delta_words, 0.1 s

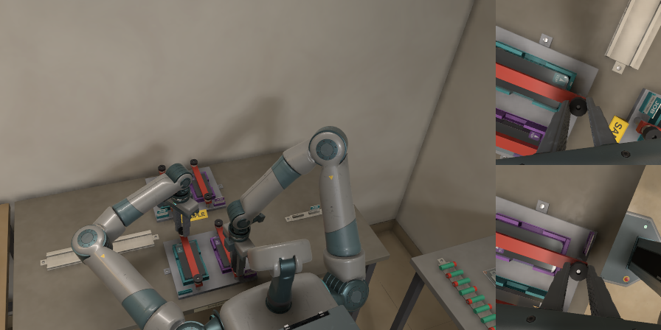R 27 1307 993, 0 100 -1, 51 0 -86, 29. L -172 1307 1153, 0 100 0, -77 0 64, 29. Base. Camera 1379, 3 65 76, 100 -5 0

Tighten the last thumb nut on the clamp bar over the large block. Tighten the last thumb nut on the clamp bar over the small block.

R right 0 ccw 8 open 11 L near 1 ccw 7 open 11 B500500500
